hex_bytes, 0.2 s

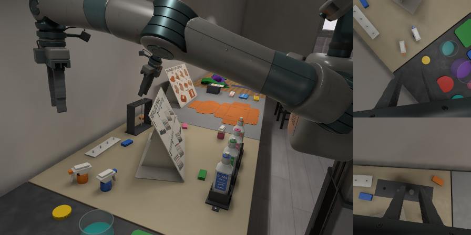R -152 356 1252, -31 94 15, 44 1 90, 34. L -322 244 660, 0 100 0, 63 0 -78, 49. Base. Camera 563, 3 36 93, 100 -9 0

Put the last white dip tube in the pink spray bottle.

7C37FC8B8800800800BB78008008008008008009EE800800800
